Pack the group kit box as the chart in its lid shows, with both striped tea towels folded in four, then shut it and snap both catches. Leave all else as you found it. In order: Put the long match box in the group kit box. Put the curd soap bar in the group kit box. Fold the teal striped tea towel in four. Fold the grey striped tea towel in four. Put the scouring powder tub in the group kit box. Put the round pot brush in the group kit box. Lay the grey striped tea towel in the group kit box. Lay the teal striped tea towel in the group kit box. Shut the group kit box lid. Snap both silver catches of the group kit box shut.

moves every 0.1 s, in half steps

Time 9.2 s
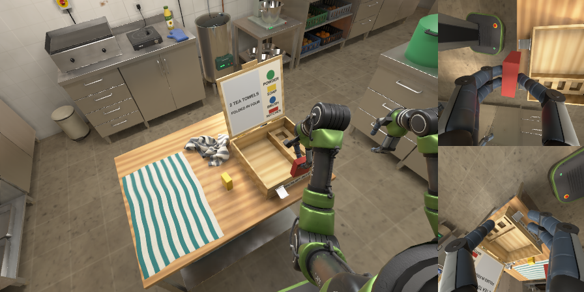C550 R628659379493598519486518403055t500463646i512536647m488536647e639658282 L558655360504599485466515593020t500518645i512481646m488481646e545648283

L528492504501510498500
hold
hold
hold
hold
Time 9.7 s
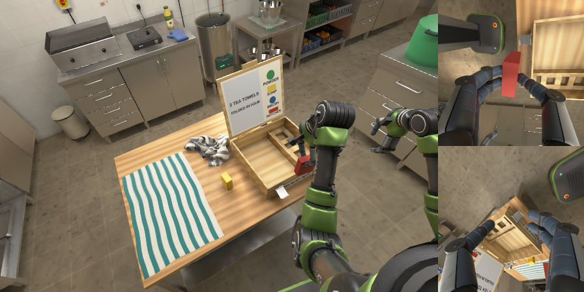C550 R628659379493598519486518403055t500463646i512536647m488536647e639658282 L561655360504599485469515594020t500518645i512481646m488481646e546647284

hold
Lt500492498i500508497m500509497
L497498497
hold
hold
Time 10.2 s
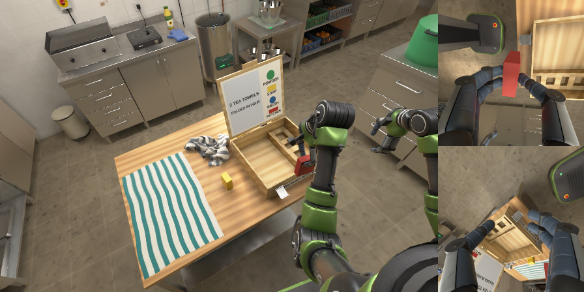C550 R628659379493598519486518403055t500463646i512536647m488536647e639658282 L561655360504599485469515594020t500518645i512482646m488482646e546647284

hold
hold
B503494502
B507485506
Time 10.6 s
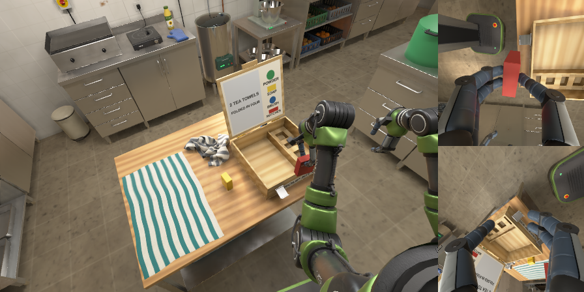C550 R628658380493598520486519403055t500463646i512536647m488536647e640658282 L560655361505599486469515594020t500519645i512482646m488482646e547647284

B512473511
R509504507500500500500 B516463514
R510504507 B521454517
B525448520
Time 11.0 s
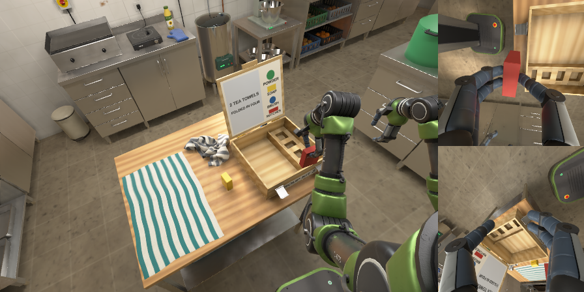C550 R635659394493598519491519402055t500463646i512536647m488536647e650658295 L569655372505599486465515592020t500519645i512482646m488482646e557647293

B527444522
B527441523
B527441523
B527443523
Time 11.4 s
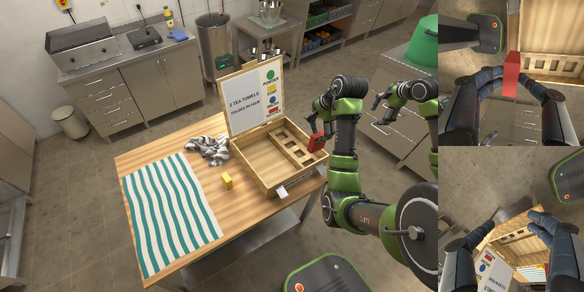C550 R645659416491598519497519402055t500463646i512536647m488536647e665658317 L580655389506599486459515590020t500519645i512482646m488482646e573647309

B525448521
L497498495 B521454518
B517462515
B513471511
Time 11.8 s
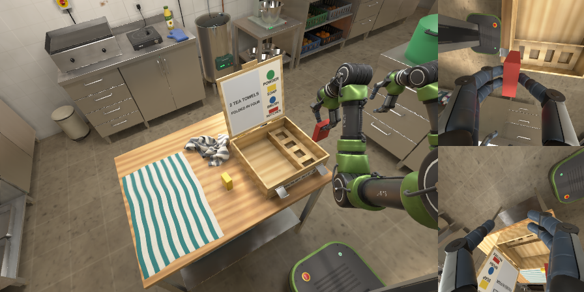C550 R651659432490598518502518402055t500463646i512536647m488536647e677658336 L587655402506599486454515587020t500519645i512482646m488482646e585647323

B508482507
hold
hold
B500500500
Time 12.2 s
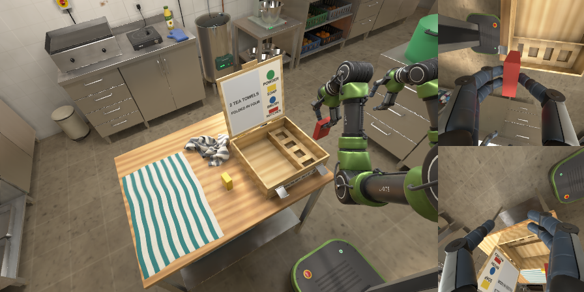C550 R651659434490598518503519402055t500463646i512536647m488536647e679658340 L588655403507599486453515587020t500519645i512482646m488482646e587647326

R499502498 L499502496
R503518503e499516504 L503516503e501514504
R505536505e499534504 L505534505e499532504
R502552501e500550500 L502552501e500550500
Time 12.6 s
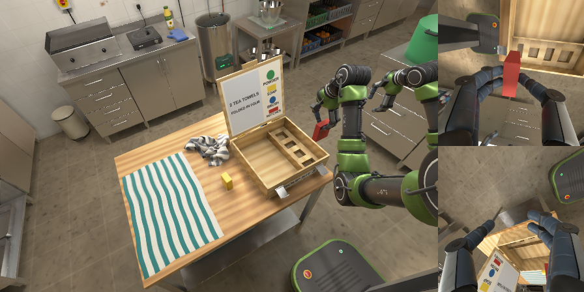C550 R651663435490598518503518402055t500463646i512536647m488536647e679660340 L588658404507599486453515587020t500519645i512482646m488482646e587649326

R499560496e502554494 L499562498e499556496
R498558493e501554496 L498558493t500490496i500506498m500507497e499554496
R498554493e501552498 L498554493e501552498
R499550496e499552502 L499550496e500552500
